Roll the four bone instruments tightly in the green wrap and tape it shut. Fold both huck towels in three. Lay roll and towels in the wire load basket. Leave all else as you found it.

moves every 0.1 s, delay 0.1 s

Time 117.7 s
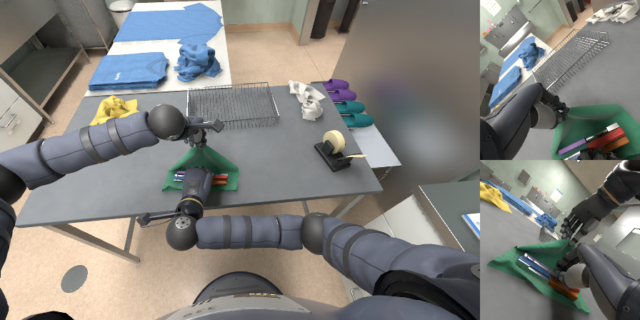C554 R467636335502584554502446584000t515547623i521555625m504550625r487546622l472549609e546618288 L469619356503600500495500400000t517458625i526449626m504450625r487453622l472451609e393572294 E494554

R500499503497500500500t501509496i499493498m501497499r500504500l500504500
R500499503497500500500t500500499i500498500m500499500
R500499503497500500500t500499500m500499500l500503500
R500499503496500500500t500500499i500498499m500500499
R500499504496500500500
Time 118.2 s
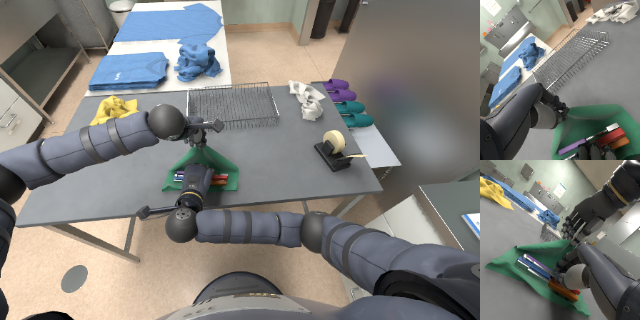C554 R467635336502587549503451587000t515544624i522554626m504550625r487550622l472553609e546617288 L469619356503600500495500400000t517458625i526449626m504450625r487453622l472451609e393572295 E494554

R500499504497500500500t500502499
R500499503497500500500m500499500
R500499503497500501500
R500499503497500501500
R501500502498500500500
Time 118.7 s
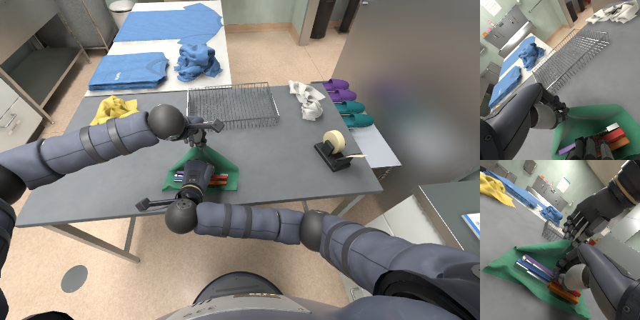C554 R467635338501590543503457590000t515544623i521554625m504550625r487550622l472553609e546617289 L469619356503600500495500400000t517458625i526449626m504450625r487453622l472451609e393572295 E494554

hold
R500500501t500503500
hold
R500499500499500500500i500498500
Rt500503499
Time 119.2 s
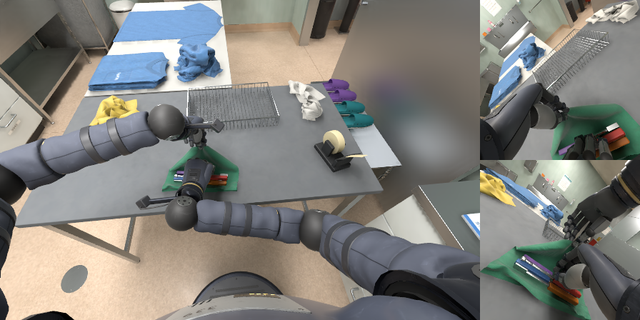C554 R467635338502591542503458591000t515545624i522555626m504550625r487550622l472553609e546617289 L469619356503600500495500400000t517458625i526449626m504450625r487453622l472451609e393572295 E494554

Ri499497499
L500500500
R502498500499499500500 L500502502
R503496500498498500500 L500504504
R504493500496497500500 L501506507
R505491500495497500500 L501506509
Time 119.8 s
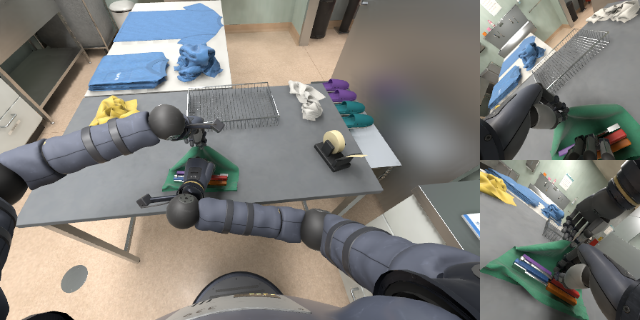C554 R468634338501591541501459591000t515544624i521555626m504550625r487550622l472553609e547617290 L469620357503600500495500400000t517458625i526449626m504450625r487453622l472451609e394573295 E494554

R507492500494497500500 L501507509
R508493499494496500500 L501507509
R509494498494496500500 L501508509
R510495498495496500500 L501508509
R513497498495496500500e515498503 L500508508
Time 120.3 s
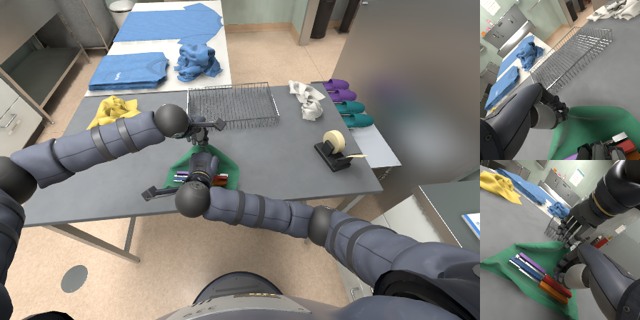C554 R471630337499595531495469595000t515544624i521555626m504550625r487550622l472553609e551616291 L469624362503600500495500400000t517458625i526449626m504450625r487453622l472451609e396574296 E494554

R514499497494496500500e517498503 L500508508
R515500496494496501500i500498499 L501508508
R515501496494496501500 L501509507
R515501496494497500500 L501509507
R516500497494497500500 L500509506
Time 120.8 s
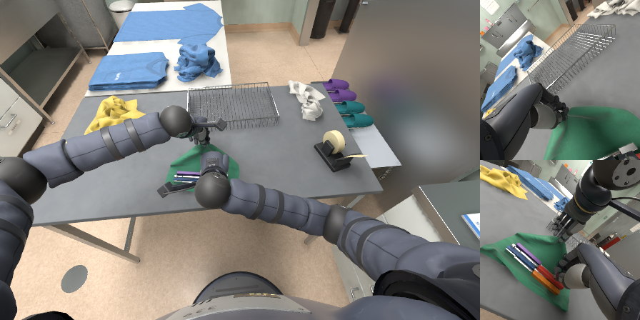C554 R480630335496598519487480597000t515545624i521555625m504550625r487550622l472553609e561616292 L469630367503600500495500400000t517458625i526449626m504450625r487453622l472451609e399577297 E494554

R516501497495496500500 L500510506
R515501497495496500500 L501510505
R514501497495497500500 L501510505
R513501497495497501500 L500508505
R510500498496498501500i500497499 L500506504
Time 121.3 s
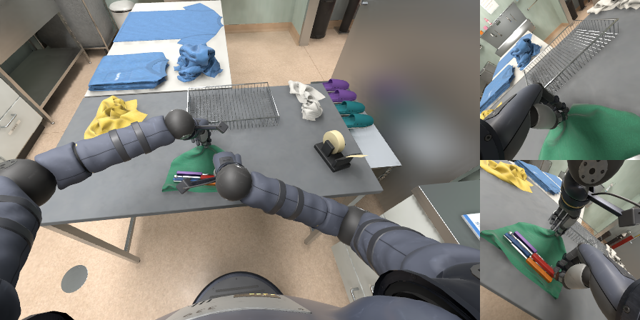C554 R488630333494599509481490598000t515545624i521555625m504550625r487550622l472553609e570616290 L470635370503600500495500400000t517458625i526449626m504450625r487453622l472451609e401579298 E494554

R507500498497498500500 L500504502
L500503501
hold
hold
hold
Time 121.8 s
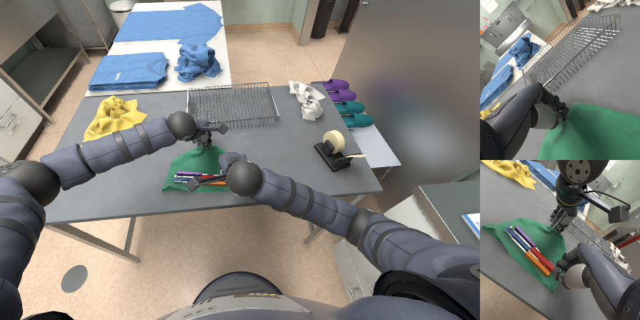C554 R490631332494600506479493597000t515545624i521555625m504550625r487550622l472553609e572615290 L470637371503600500495500400000t517458625i526449626m504450625r487453622l472451609e402580298 E494554

R504499502r500501500 L500496496
R508498504499499500500t500497500i500501500m500504500r500505501l499504500e510495503 L500492493
R512497505499497500500t500487501i500509500m500508500r500511500l499508500 L499489490
R515497506499497500500t500481501i500513501m499521503r500514500l500517500 L499487488
R516498507498497501500t500483500i500512500m500515500r501510499 L499485487e491491498
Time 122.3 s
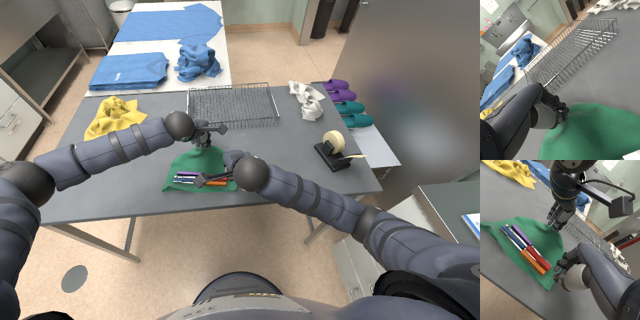C554 R495630334494600504476494597011t515534625i521562626m504559626r487560622l471561610e577613291 L469633367503600500495500400000t517458625i526449626m504450625r487453622l472451609e399579296 E494554

R515498507498497501500t500490500m500510500r500510500 L499485486
R515497507499496500500r500506500l501504500 L499486486
R516497507499496500500 L499486486
R516497508498497500500 L499487486
R516497508498497500500 L499489485
